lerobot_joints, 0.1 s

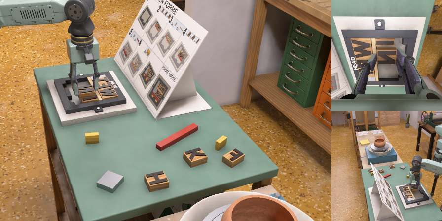R joints -87 103 70 121 69 100 57, 575 154 67, 0 0 -100, -100 9 0, 49. Torso joints 570. Base. Camera 253 -916 713, 41 73 -55, 88 -47 4
{"j1.pos": -86.8, "j2.pos": 102.6, "j3.pos": 70.0, "j4.pos": 121.0, "j5.pos": 68.6, "j6.pos": 100.2, "j7.pos": 56.6, "grip.pos": 41, "t1.pos": 569.5, "forward.pos": 0.0, "left.pos": 0.0, "turn_left.pos": 0.0}

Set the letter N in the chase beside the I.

{"j1.pos": -86.2, "j2.pos": 102.2, "j3.pos": 70.9, "j4.pos": 121.3, "j5.pos": 69.4, "j6.pos": 99.6, "j7.pos": 56.1, "grip.pos": 33, "t1.pos": 569.5, "forward.pos": -0.2, "left.pos": 0.0, "turn_left.pos": 0.0}
